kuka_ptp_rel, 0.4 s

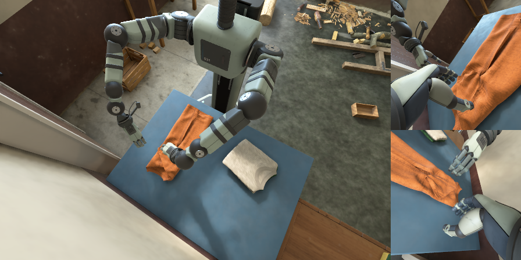R joints 110 33 53 80 28 -26 -91, 591 -142 917, 0 0 -100, 47 88 0, 36, tips 13 15 104, 18 63 106, 3 64 105, -11 64 102. L joints 111 11 39 63 4 -56 -95, 570 38 929, -1 -1 -100, 15 99 -1, 64, tips 13 0 105, 17 -78 105, 3 -77 105, -10 -77 102. Torso joints 709. Base. Camera 690 267 1748, -30 -23 -93, -51 86 -5

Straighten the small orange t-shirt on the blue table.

R: PTP_REL {A1 -0.02, A2 -0.02, A3 0.00, A4 -0.05, A5 -0.01, A6 -0.03, A7 -0.01}
R: GRIP(36.3)
L: PTP_REL {A1 1.48, A2 1.28, A3 0.36, A4 1.82, A5 1.54, A6 3.49, A7 2.96}
L: GRIP(52.0)
L: SET_thumb({thumb_x 0.1, thumb_y -11.5, thumb_z -0.3})
L: SET_index({index_x 0.0, index_y 7.7, index_z 0.1})
L: SET_middle({middle_x 0.1, middle_y 3.6, middle_z -0.5})
L: SET_ring({ring_x 0.0, ring_y 1.3, ring_z 0.0})
